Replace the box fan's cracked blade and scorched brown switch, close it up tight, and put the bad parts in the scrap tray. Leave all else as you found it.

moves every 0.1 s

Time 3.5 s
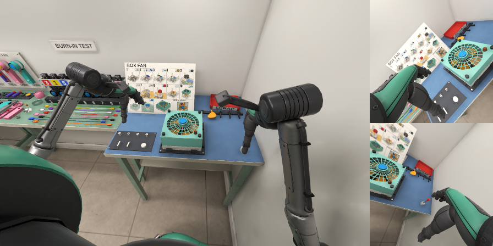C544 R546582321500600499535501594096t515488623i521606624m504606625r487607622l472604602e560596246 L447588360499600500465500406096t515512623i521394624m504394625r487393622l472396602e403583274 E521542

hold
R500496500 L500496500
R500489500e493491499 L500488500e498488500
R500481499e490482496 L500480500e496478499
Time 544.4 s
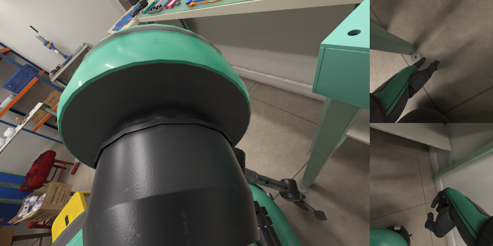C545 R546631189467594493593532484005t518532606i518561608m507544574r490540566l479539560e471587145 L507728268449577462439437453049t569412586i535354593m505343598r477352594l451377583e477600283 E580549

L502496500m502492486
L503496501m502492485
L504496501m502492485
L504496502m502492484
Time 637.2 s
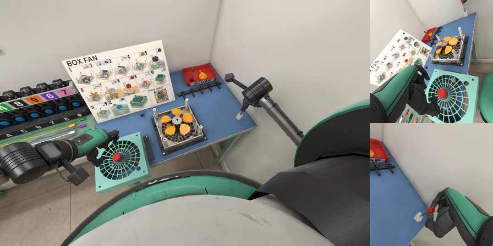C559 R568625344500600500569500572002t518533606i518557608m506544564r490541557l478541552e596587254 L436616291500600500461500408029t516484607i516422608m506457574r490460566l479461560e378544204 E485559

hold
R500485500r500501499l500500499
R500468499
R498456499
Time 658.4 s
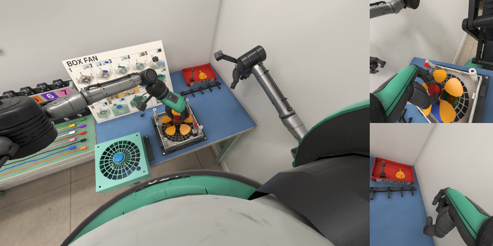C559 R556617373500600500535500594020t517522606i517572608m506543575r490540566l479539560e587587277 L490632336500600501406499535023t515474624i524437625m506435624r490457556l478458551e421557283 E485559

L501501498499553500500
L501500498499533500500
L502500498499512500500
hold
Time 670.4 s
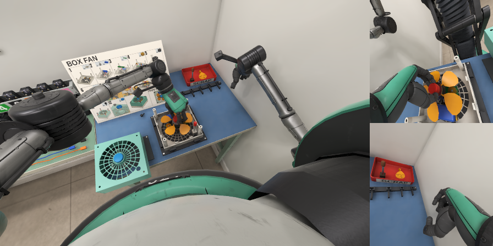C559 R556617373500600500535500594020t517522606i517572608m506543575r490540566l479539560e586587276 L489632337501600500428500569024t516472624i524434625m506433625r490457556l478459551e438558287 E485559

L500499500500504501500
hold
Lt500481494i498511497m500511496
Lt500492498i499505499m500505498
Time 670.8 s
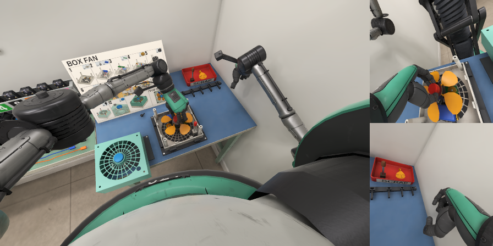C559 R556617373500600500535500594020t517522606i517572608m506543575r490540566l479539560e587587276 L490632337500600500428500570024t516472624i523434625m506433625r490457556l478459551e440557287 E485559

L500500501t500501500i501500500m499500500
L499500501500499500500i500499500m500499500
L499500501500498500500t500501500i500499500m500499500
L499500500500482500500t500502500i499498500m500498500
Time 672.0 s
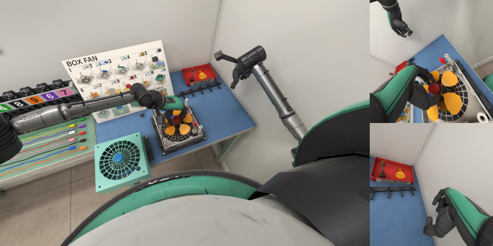C559 R556617373500600499535501594020t517522606i517572608m506543575r490540566l479539560e587587276 L490632336500600499417499445035t516478624i524428625m505428626r490457559l478459553e407556275 E485559

L501500499500461500500m501500500l501503504
L501499500501459500500t499501501r500503504l501502503
L501499500500452500500r500502504l501501503
L501499501500444500500
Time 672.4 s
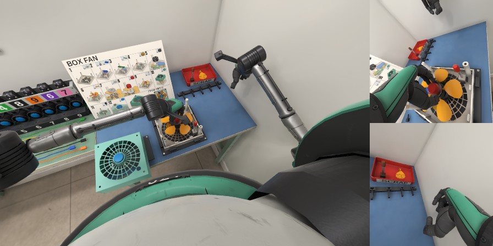C559 R556617373500600500535500594020t517522606i517572608m506543575r490540566l479539560e587587277 L490632336500600499467500405036t515479625i524428625m506428626r490460564l479462557e409567269 E485559

L501499501500440500500r500500502l500500502e538531498
L501500501500439500500r500500502
L501500501499439501500e555520507
L500500500499439501500l500499501
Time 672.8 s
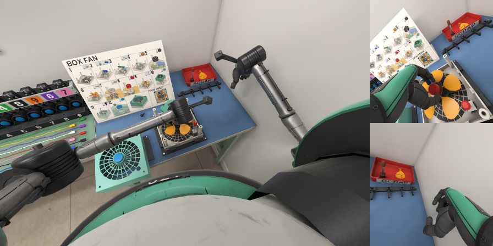C559 R556617373500600500535500594020t517522606i517572608m506543575r490540566l479539560e587587277 L490632336502600501553500415036t515479625i524428625m506428626r490460566l478461559e427579269 E485559

L500501499498440501500e560504511
L501501498498446501500e551489518
L501500499499467502500
L500499499499488501500
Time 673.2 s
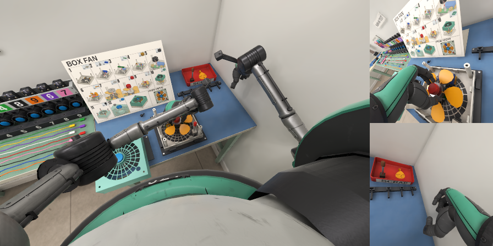C559 R556617373500600500535500594020t517522606i517572608m506543575r490540566l479539560e586587276 L490632336500600501592500462036t515479625i524428625m506428626r490460566l478461559e446577274 E485559

hold
hold
hold
Lt500498500i500501500m500501500
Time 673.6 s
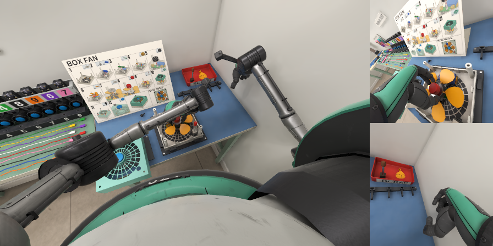C559 R556617373500600500535500594020t517522606i517572608m506543575r490540566l479539560e587587277 L491632336500600500593500462036t515479625i524428625m506428626r490460566l478461559e447577275 E485559

Lt500493500i500505500m500506500e499496504
Li500505500
Lt500494500i500501500m500506500e497495505
L500500500500501500500t500499499i500502499m500502499
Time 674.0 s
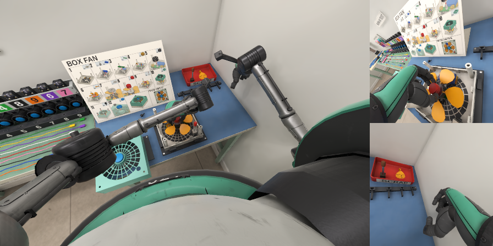C559 R556617373500600500535500594020t517522606i517572608m506543575r490540566l479539560e587587276 L491632336500600500592500462027t515473625i524431626m506432626r490460566l478461559e446576276 E485559

Lt501489497i499507499m500506498r500500499l501500499
L501500500500505500500t502480494i498511498m500510496r500500497l501500497
L500500500500524500500t502479494m500510496
L500499499501545500500t502479494i498511497m500511496r500500497l501500497
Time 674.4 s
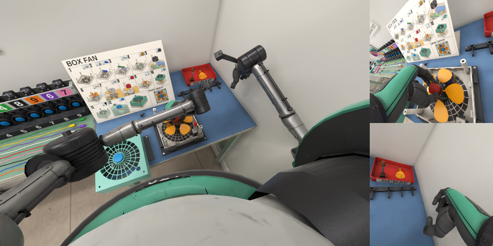C559 R556617373500600500535500594020t517522606i517572608m506543575r490540566l479539560e586587276 L490632336500600500580500441024t515472624i524432626m506433625r490460564l479461557e442575276 E485559

L499500499501556500500t502478492i499512496r500500497
L499500499500559500500t502475491i499514496m499513495r500500497l500500498e444483495
L499500499500559500500t502473490i498514496m499514495r500500497l500500498
L499500499500559500500r500500497l500500498e452474495
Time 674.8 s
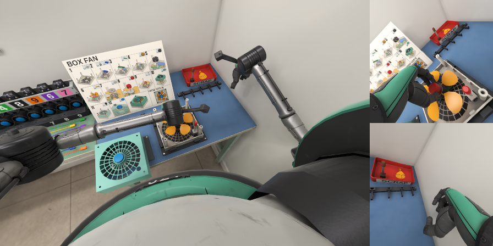C559 R557617373500600500535500594020t517522606i517572608m506543575r490540566l479539560e587587276 L490633336499600500507500400023t516471624i524432625m505433625r490460560l479460554e420570274 E485559

L499500499500560500500t501474490l500499498
L499501498500558499500i498515495r500499498l500499498e471466503
L499500499500548499500
L498500500500537499500
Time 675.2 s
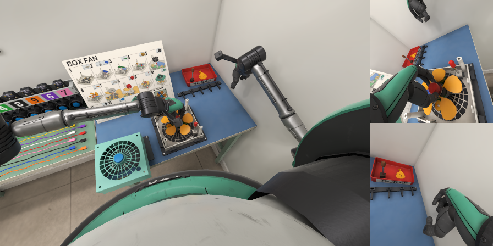C559 R557617373500600500535500594020t517522606i517572608m506543575r490540566l479539560e587587276 L490632336499600501435500424023t516470624i524432625m505433626r490459558l479460552e407556275 E485559

L499501500499532500500t501475491m501514494r499499499l500499499
L499501500499531500500
L498500501499530500500
L498500501500529500500r500499499
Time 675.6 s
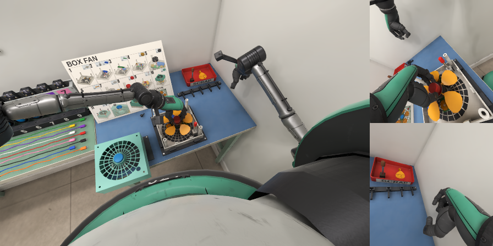C559 R556617373500600500535500594020t517522606i517572608m506543575r490540566l479539560e587587276 L489632336499600500408500460023t516471624i524432625m507433625r490458557l478459551e409548280 E485559

L499500501500529500500e510522498
L500499501500533500500e517532496
L500500501499542500500
L499500501500550500500
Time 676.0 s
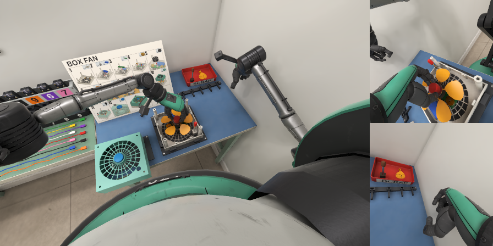C559 R556617373500600500535500594020t517522606i517572608m506543575r490540566l479539560e587587276 L490633337499600500401499514023t516471624i524432625m507433625r490458556l478459551e417558280 E485559

L500500501500556500500
L500500501500555500500
L500499500500535500500
L499499500500513500500
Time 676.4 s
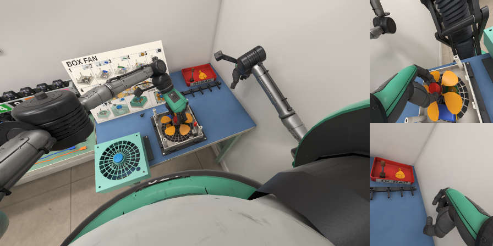C559 R556617373500600499535501594020t517522606i517572608m506543575r490540566l479539560e586587276 L489632337501600500428501569023t516471624i524433625m507433625r490458556l478459551e439558287 E485559

hold
hold
Lt500480493i498511497m499511496
Lt500493498i499504499m500504499
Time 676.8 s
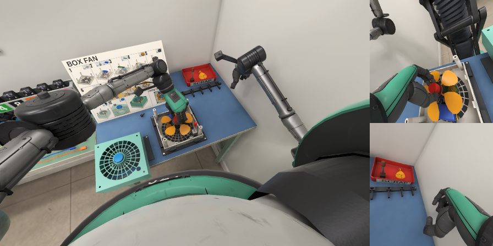C559 R556617373500600500535500594020t517522606i517572608m506543575r490540566l479539560e587587276 L490632337501600500428501569024t515471624i524432625m506433625r490458556l478459551e440558287 E485559

Lt500501500i500499500m500499500
L499500500500495501500i500499500
L499500500500475501500t500502500i500498500m500499500
L499500500500455500500i500498500m500498500e441507483
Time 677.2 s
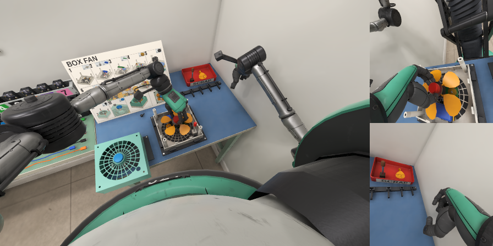C559 R556617373500600500535501594020t517522606i517572608m506543575r490540566l479539560e586587276 L489633337499600500413499550029t515473624i524429625m506430626r490458556l478459551e434558286 E485559

L498500499500446499500t501506500i500496500m500496500r500501501l500501501
L499500498500445499500t500505500i499496500m500496499r500503503l501502503
L501498498500451499500i499497500m500498499r500501506l501502505e460494482
L502499498500459499500i499499500r500500505
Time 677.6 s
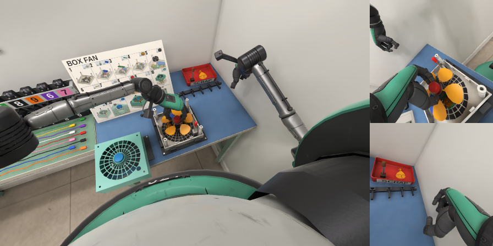C559 R557616373500600500535500594020t517522606i517572608m506543575r490540566l479539560e587587277 L489632337499600500402499478038t515478624i524425625m506426625r490460561l479461555e413558278 E485559

L502500498500464499500i500502500m500501500r500501503e482494491
L502500498500465499500i500503500r500500502l500500502
L502499498500464499500m500501500r500500502
L501499499500464500500r500500502l500500502
